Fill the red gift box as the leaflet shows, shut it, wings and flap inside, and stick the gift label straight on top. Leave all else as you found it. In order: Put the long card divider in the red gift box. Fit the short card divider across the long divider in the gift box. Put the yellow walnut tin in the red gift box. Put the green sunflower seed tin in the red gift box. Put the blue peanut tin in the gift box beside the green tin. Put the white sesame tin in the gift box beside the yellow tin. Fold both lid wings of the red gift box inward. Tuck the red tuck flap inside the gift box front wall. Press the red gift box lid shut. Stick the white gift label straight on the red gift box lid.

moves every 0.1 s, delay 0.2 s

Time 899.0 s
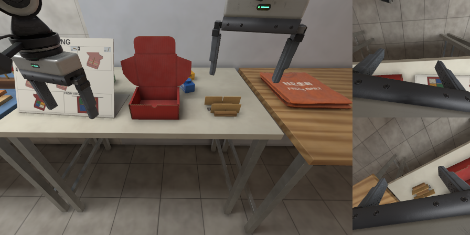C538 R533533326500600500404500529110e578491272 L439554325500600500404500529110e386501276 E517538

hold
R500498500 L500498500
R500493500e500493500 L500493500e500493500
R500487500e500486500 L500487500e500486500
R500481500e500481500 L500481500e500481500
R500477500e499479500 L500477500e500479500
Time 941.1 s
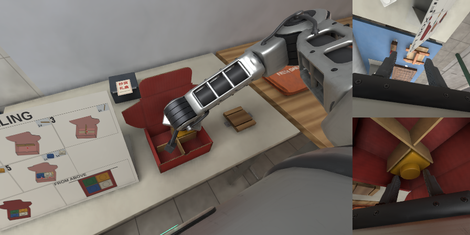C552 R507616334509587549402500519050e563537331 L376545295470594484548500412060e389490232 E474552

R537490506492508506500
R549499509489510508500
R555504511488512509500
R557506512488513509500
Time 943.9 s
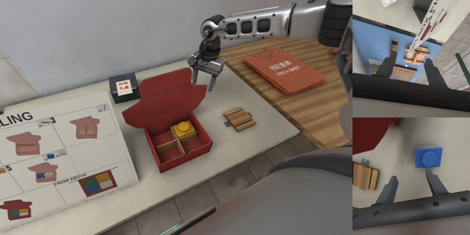C552 R522605373498600498413499550060e574527328 L376545295470594484548500412060e389490232 E474552

hold
R500500500500500500500
hold
hold
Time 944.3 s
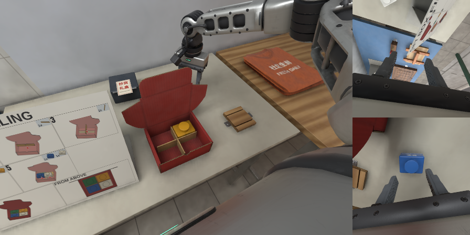C552 R512604376500600500411500545060e564526331 L376545295470594484548500412060e389490232 E474552

R500505500
R501512501
R501521501
R500527500
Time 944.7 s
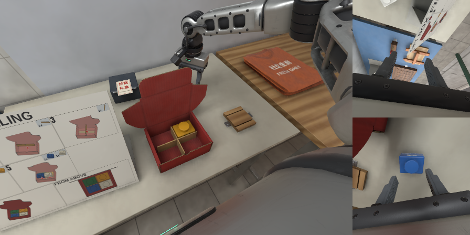C552 R512604376500600500411500545060e564526331 L376545295470594484548500412060e389490232 E474552

R500527500
R500523500
R500517500
R499512500
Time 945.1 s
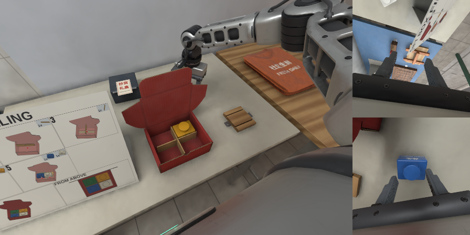C552 R513615376500600500411500545060e562532332 L376545295470594484548500412060e389490232 E474552

R500506500
R500502500
hold
R500500500500500500460
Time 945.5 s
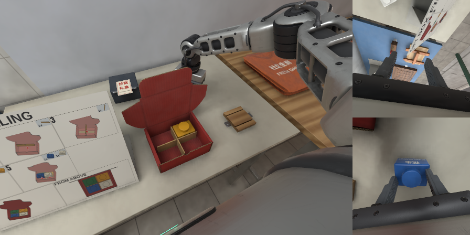C552 R512621376500600500411500545060e560535332 L376545295470594484548500412060e389490232 E474552

R500500500500500500460
R500500500500500500460
hold
hold
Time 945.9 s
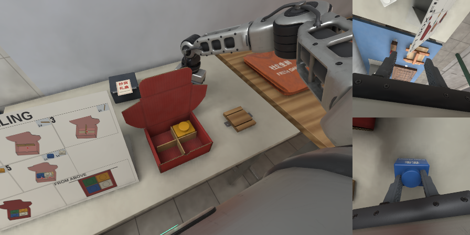C552 R512621376500600500411500545039e560535332 L376545295470594484548500412060e389490232 E474552

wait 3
R500494500
R501487500
R501476501
R501467501
R502462503
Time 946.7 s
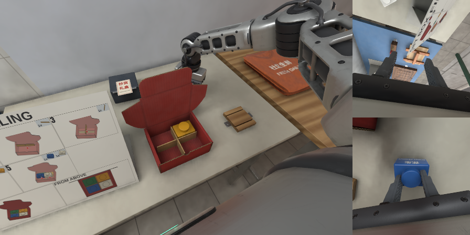C552 R513618376500600500411500545039e561533332 L376545295470594484548500412060e389490232 E474552

R504464505
R503472505
R502482503
R501491501
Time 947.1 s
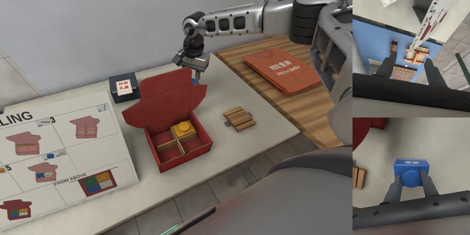C552 R514603377500600500411500545039e565526331 L376545295470594484548500412060e389490232 E474552

hold
R500500500
hold
hold
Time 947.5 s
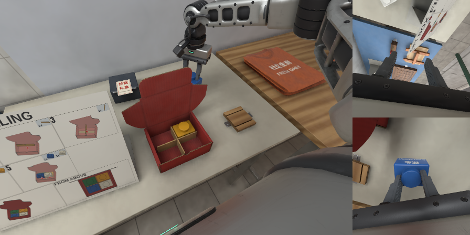C552 R514598378500600500411500545039e565524331 L376545295470594484548500412060e389490232 E474552

hold
B500500496
B500500485
B500500469
R502500500 L501500501 B500500454
B500500442
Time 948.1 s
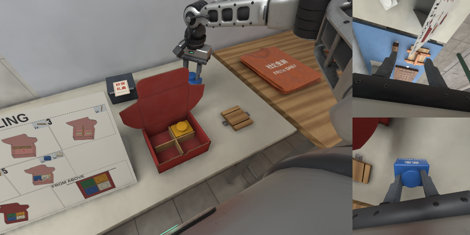C552 R514598378500600500411500545039e564525332 L376545295470594484548500412060e389490230 E474552

R502499500 L501500501 B500500435
R501499500 B500500432
L501500500 B500500434
B500500440
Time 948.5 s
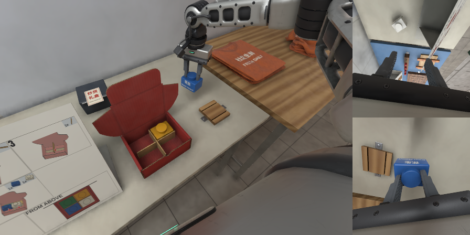C552 R515598378500600500411500545039e563525332 L376545295470594484548500412060e388490229 E474552

B500500451
R499500500 L499500499 B500500464
Re498496500 B500500480
R498499500
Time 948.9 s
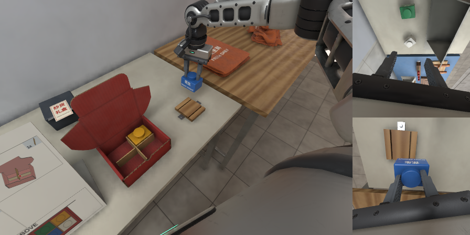C552 R515598378500600500411500545039e564525331 L376545295470594483548500412060e388490230 E474552

L498500498
hold
R500500500
hold
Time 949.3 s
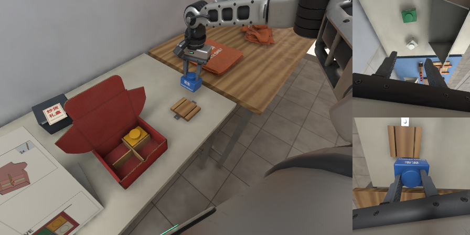C552 R514598378500600500411500545039e565524331 L376545295470594484548500412060e389490232 E474552

hold
hold
L499510501500498500500
L497522502500495500500
L494537503500491500500e492521509
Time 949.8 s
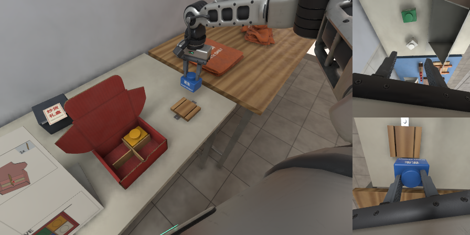C552 R514598378500600500411500545039e565524331 L376545295470594484548500412060e388490232 E474552

L493548503500488500500
L492553504500486500500e492530514
L492553505500486500500e494531515
L492554505500487500500e497530515
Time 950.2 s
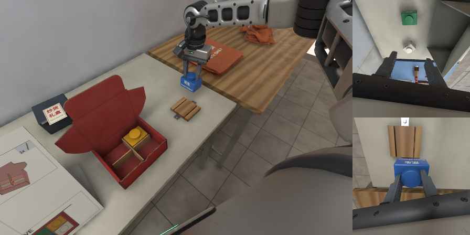C552 R514598378500600500411500545039e565524331 L374560296473594480559500419060e386498235 E474552

L493554504500487500500e499530515
L493553504501487500500e499534514
L493551504501488501500e501535514
L494541503500490501500e504526512
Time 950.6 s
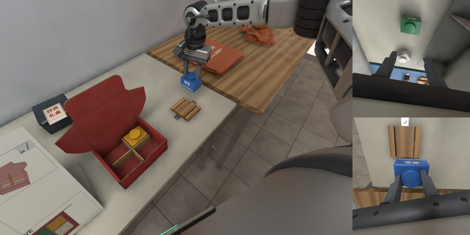C552 R514598378500600500411500545039e565524331 L371584298478594474574499433060e384512243 E474552

L496527503500493500500
L499513502
hold
hold
